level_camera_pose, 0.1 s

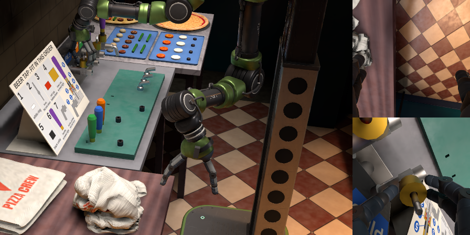R -325 866 1935, 15 99 -8, 85 -17 -49, 39, tips 0 -28 146, 12 27 147, -12 28 147. L 90 891 1180, -12 98 -15, 99 10 -13, 126, tips 0 75 145, 12 -74 147, -12 -74 147. Base. Camera 994, 3 50 87, 100 -6 0
R419717734515599492585483451039t500500500i500500500m500500500 L523723545488598485599510487126t500500500i500500500m500500500 B500500500

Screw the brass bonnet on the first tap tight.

R418716734515598492585482450034t500505500i500496500m500496500 L522723545488598485599510487126
